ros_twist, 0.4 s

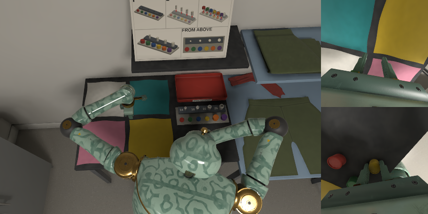R 351 -65 14, 0 0 -100, -45 -89 0, 29. L 438 356 97, 0 0 -100, -95 -31 0, 43. Base. Camera -35 61 1197, 45 12 -89, 26 -96 0

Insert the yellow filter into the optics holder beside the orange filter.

right_twist: {linear: {x: 0.019, y: 0.000, z: 0.073}, angular: {x: 0.00, y: -0.01, z: 0.01}}
right_gripper: {position: 0.028}
left_twist: {linear: {x: 0.000, y: 0.000, z: 0.000}, angular: {x: 0.00, y: 0.00, z: 0.00}}
left_gripper: {position: 0.043}
cmd_vel: {linear: {x: 0.000, y: 0.000}, angular: {z: 0.000}}
